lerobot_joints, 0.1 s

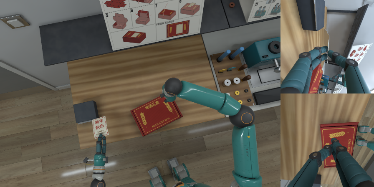R joints 117 52 -82 73 -77 92 46, 589 -156 188, -1 -1 -100, -100 -1 1, 0, tips 0 16 142, 12 19 157, -12 19 157. L joints 70 94 -78 130 -36 -34 -54, 550 243 146, 89 -41 -22, 22 -5 97, 0, tips 0 8 144, 12 -5 146, -12 -4 146. Torso joints 425. Base. Camera 496 38 1193, 16 -8 -98, -43 -90 0
{"right_j1.pos": 116.6, "right_j2.pos": 52.2, "right_j3.pos": -81.6, "right_j4.pos": 73.1, "right_j5.pos": -76.7, "right_j6.pos": 92.3, "right_j7.pos": 45.7, "right_grip.pos": 0, "right_thumb_x.pos": 0.0, "right_thumb_y.pos": 16.1, "right_thumb_z.pos": 142.2, "right_index_x.pos": 11.5, "right_index_y.pos": 19.1, "right_index_z.pos": 157.4, "right_middle_x.pos": -11.5, "right_middle_y.pos": 18.9, "right_middle_z.pos": 157.4, "left_j1.pos": 70.0, "left_j2.pos": 94.2, "left_j3.pos": -77.8, "left_j4.pos": 129.6, "left_j5.pos": -36.5, "left_j6.pos": -34.4, "left_j7.pos": -54.2, "left_grip.pos": 0, "left_thumb_x.pos": 0.0, "left_thumb_y.pos": 8.2, "left_thumb_z.pos": 144.4, "left_index_x.pos": 11.5, "left_index_y.pos": -4.7, "left_index_z.pos": 145.8, "left_middle_x.pos": -11.5, "left_middle_y.pos": -4.4, "left_middle_z.pos": 146.1, "t1.pos": 425.0, "forward.pos": 0.0, "left.pos": 0.0, "turn_left.pos": 0.0}

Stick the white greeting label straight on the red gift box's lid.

{"right_j1.pos": 116.7, "right_j2.pos": 52.2, "right_j3.pos": -81.6, "right_j4.pos": 73.2, "right_j5.pos": -76.7, "right_j6.pos": 92.3, "right_j7.pos": 45.7, "right_grip.pos": 0, "right_thumb_x.pos": 0.0, "right_thumb_y.pos": 34.0, "right_thumb_z.pos": 126.2, "right_index_x.pos": 11.5, "right_index_y.pos": 14.2, "right_index_z.pos": 156.6, "right_middle_x.pos": -11.5, "right_middle_y.pos": 13.2, "right_middle_z.pos": 156.6, "left_j1.pos": 75.9, "left_j2.pos": 87.0, "left_j3.pos": -80.9, "left_j4.pos": 134.7, "left_j5.pos": -23.1, "left_j6.pos": -45.4, "left_j7.pos": -67.5, "left_grip.pos": 0, "left_thumb_x.pos": 0.0, "left_thumb_y.pos": -2.6, "left_thumb_z.pos": 139.1, "left_index_x.pos": 11.5, "left_index_y.pos": 3.1, "left_index_z.pos": 142.1, "left_middle_x.pos": -11.5, "left_middle_y.pos": 3.3, "left_middle_z.pos": 142.2, "t1.pos": 424.7, "forward.pos": 0.0, "left.pos": 0.1, "turn_left.pos": 0.0}
